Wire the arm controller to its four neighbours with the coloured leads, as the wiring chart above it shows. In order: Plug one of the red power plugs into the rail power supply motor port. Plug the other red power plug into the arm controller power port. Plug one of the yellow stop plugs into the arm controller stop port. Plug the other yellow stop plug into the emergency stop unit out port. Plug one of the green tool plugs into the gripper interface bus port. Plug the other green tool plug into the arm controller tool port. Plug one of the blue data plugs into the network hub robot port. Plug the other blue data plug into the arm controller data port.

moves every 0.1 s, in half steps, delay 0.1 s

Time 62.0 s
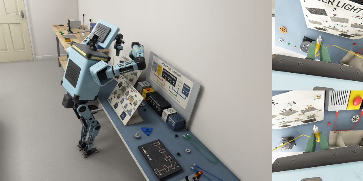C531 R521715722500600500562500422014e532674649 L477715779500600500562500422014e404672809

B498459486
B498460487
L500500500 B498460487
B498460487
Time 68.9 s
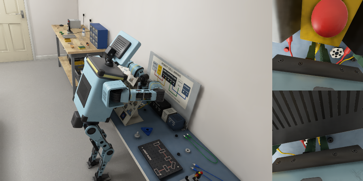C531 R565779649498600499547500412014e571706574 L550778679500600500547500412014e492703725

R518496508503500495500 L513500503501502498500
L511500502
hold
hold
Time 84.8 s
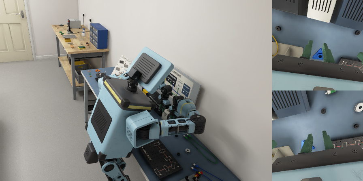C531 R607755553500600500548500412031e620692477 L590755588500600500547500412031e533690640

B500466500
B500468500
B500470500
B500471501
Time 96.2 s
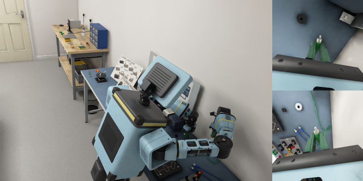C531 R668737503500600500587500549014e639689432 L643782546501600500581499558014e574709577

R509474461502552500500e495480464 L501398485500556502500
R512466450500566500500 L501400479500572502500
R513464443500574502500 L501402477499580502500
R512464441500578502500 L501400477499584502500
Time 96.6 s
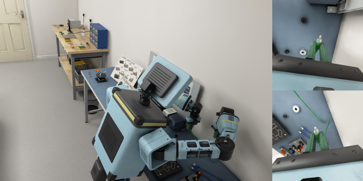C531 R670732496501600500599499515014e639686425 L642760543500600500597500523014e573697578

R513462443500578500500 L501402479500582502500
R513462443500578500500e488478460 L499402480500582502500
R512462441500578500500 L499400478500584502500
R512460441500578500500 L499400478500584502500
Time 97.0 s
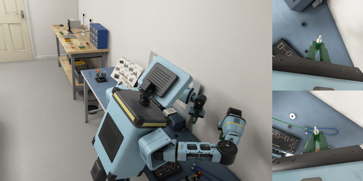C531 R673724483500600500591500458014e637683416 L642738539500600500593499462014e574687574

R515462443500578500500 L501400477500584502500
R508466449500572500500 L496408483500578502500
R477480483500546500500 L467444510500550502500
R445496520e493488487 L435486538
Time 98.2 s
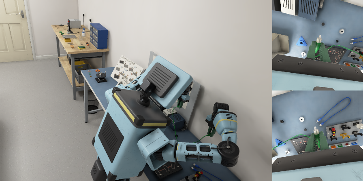C531 R647717484501600500547499412014e633676410 L609716555501600500547500411014e550677603

R428502536 L418506553e423506554
R434502535 L424504549
R460502520 L452502530
R485500508 L482502511
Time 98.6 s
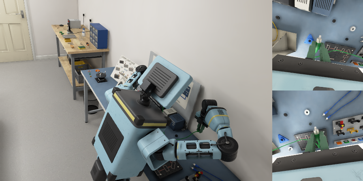C531 R632717492500600500547499412014e634675416 L592717567501600500547500412014e534679614

hold
R503502497
hold
hold
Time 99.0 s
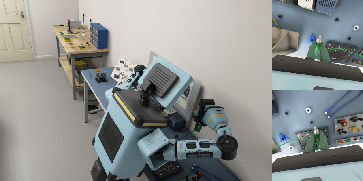C531 R630718493500600500547500412014e634674417 L590717568500600500547500412014e532679616

hold
B500501500
B500504500
B500509500
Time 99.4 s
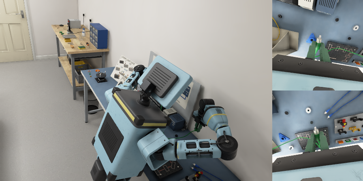C531 R630718493500600500547500412014e634674417 L590717568500600500547500412014e532679616

B500513500
B500517500
B500520500
B500523500
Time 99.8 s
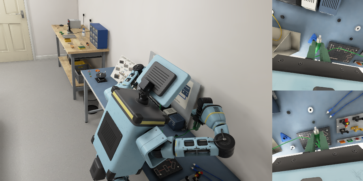C531 R627718497500600500547500412014e632674421 L587717572500600500547500412014e530679620

B499526500
B499529499
B500531499
B500534500
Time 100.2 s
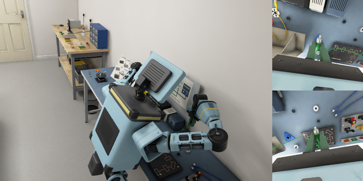C531 R622718507500600500547500412014e627674431 L582717582500600500547500412014e524679630

B500536500
B500537500
B500538499
B499539500
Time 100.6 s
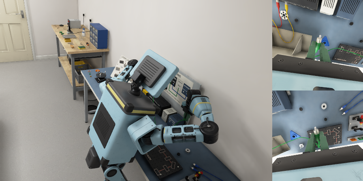C531 R615718520500600500547500412014e619674444 L575717595500600500547500412014e517679643

B499539500
B500539500
B500538499
B500538499
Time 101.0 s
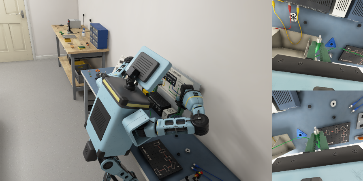C531 R607717535500600500547500412014e611674459 L567717610500600500547500412014e509679658

B499536500
B499534500
B500532500
B500530500
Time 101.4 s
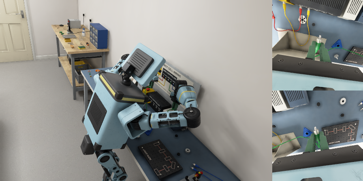C531 R599717549500600500547500412014e604674472 L560717624500600500547500412014e502679672

B500528500
B500525499
B500521499
L501498498 B500517500
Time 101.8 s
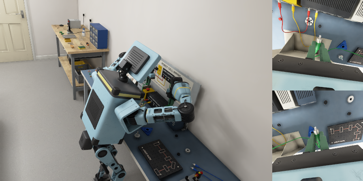C531 R594717559500600499547500412014e598674483 L554718635500600500547500412014e496679682

B500514500
B500510500
B500506500
hold
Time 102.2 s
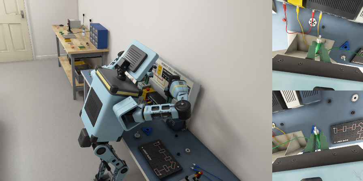C531 R591718565500600500547500412014e595674488 L551717640500600500547500411014e494679688

hold
hold
hold
hold
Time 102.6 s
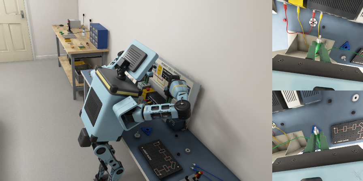C531 R591718565500600500547500412014e595674489 L551717640500600500547500412014e493679688

hold
Le491480498
Le484452492
Le481444488
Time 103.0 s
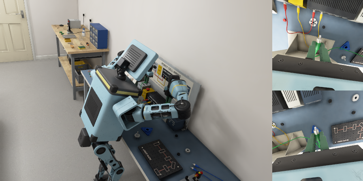C531 R591718565500600500547500412014e595674489 L551717640500600500547500411014e493678688

Re500494498 Le480444486
L500498502e477442483
Le481450482
L500496500e482448478
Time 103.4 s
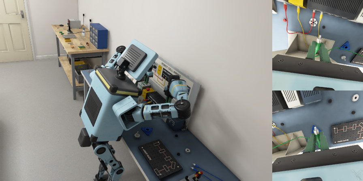C531 R590718565500600499547500412014e595674489 L551718640500600500547500412014e489666685

Le483446473
L498498500e486446468
Le484448469
Le487448464
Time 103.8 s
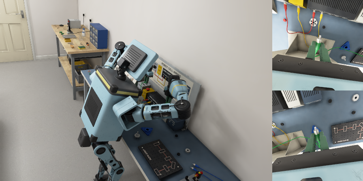C531 R590718565500600500547500412014e595674489 L551717640500600500547500411014e485654679

Le490448459
Le492452457
L500498502e491464465
Le496482483
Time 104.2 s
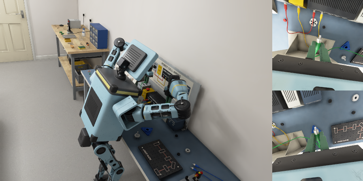C531 R591718565500600500547500412014e595674489 L551717640500600500547500412014e483643671

hold
hold
hold
hold
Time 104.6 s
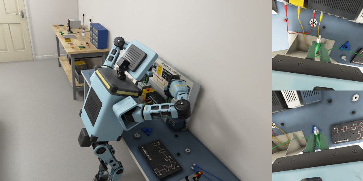C531 R591718565500600500547500412014e595674489 L551717640500600500547500412014e483641669

R480536517 L502538473e524522513
R461574536 L506578447e553546522
R466594547 L514596449e568564525
R481590548 L526590463500500498500e565570523
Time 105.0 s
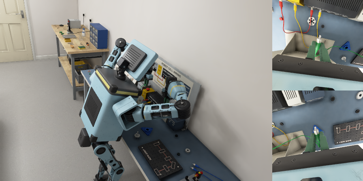C531 R586725569500600499547499412014e596676493 L551725635499600500547501412014e488646671

R495584547 L531584476e562560510
R505576544502500500500 L535576483
R511578545 L537576491
R513582546 L540580496
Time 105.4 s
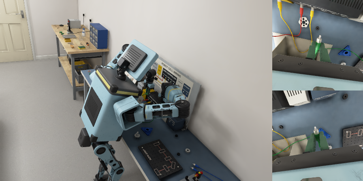C531 R584743579500600499547499412014e599684503 L558743629500600500547500412014e502658673

R516582550 L545580497
R516580550 L542580496e553544479
R516580548e498542550 L542580496
R515576544e493538547 L540574494501502498500e546556485
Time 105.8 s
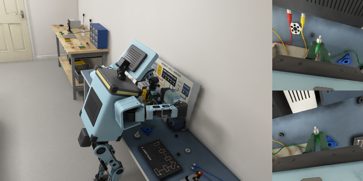C531 R587761589500600500547500412014e600694514 L567761628499600500547500412014e514668669

R511542530 L526542496e525544494
R502522510 L506522499500500500500e509524502
hold
hold
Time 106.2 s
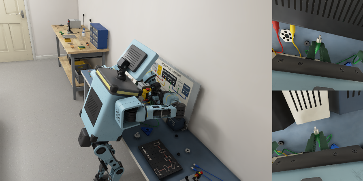C531 R589772596500600500547500412014e599700521 L572771627500600500547500412014e520677667

hold
hold
R506526501 L508526492
R511546503 L517548484
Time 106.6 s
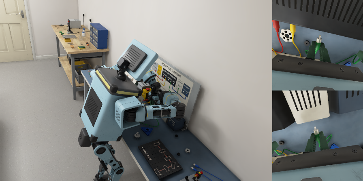C531 R589771596500600500547500412014e599699521 L572771627500600500547500412014e519677667

R514542505 L520544489
R516518506 L519520502
R512506505 L512506505
R507502504 L505502503
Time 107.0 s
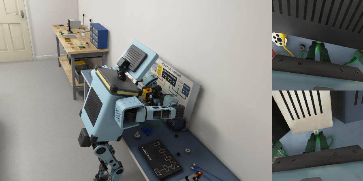C531 R592779597500600500547500412014e599704522 L576779625500600500547500412014e524683665

R507500504 L507498504
R512500505 L512498505
R514500507 L514500507
R516500506 L514502509
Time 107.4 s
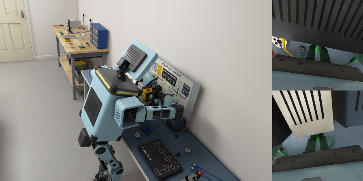C531 R594779598499600500547500412014e599704523 L577779626500600500547500412014e524684665

L514502507
hold
R511502503
hold
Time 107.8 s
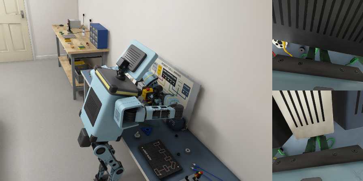C531 R594779598499600500547500412014e598705524 L578779627499600500547500412014e524685664

R513502503501500498500
R515502504 L514502507
R518502508 L516502508
R521502509 L519502510
R523502509 L521502511
R520502507 L521502511
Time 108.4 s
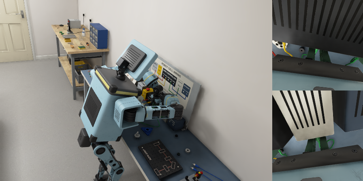C531 R596779599499600500547500412014e598705524 L579779627499600500547500412014e525685664

hold
hold
R506502501 L505502503
R497502497e502490493 L498502499
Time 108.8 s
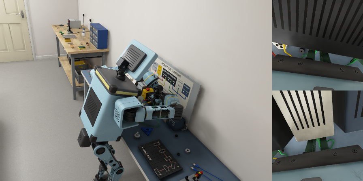C531 R596779599499600500547500412014e598705524 L579779627499600500547500412014e525685664

R495502495 L495502497
hold
hold
R499500496498500500517 L500502500500500502517
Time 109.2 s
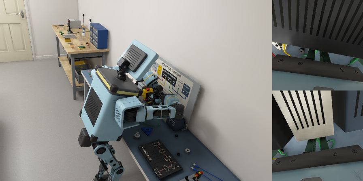C531 R596779599500600501547500412014e599704523 L579779627501600500547500412014e524684665

R500500498 Le503498495
R502500500 L502502500
R500494500 L502494500
R496466499 L496466499
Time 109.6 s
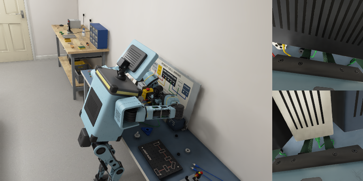C531 R596779598500600500547500412031e598704524 L580779627500600500547500412031e525684664

R490436494 L489434497
R482422486 L478422493
R476428477e502456475 L468428493e468446512
R473432472e503456468 L459432493e464446513
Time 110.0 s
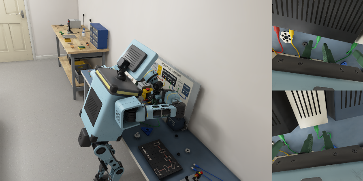C531 R593766596501600500547500412031e599698521 L576766626500600500547500412031e521677666

R472436470e501462469 L459438493e463452515
R481462480e501480479 L472464494498500500500
R492486494e499490496
hold
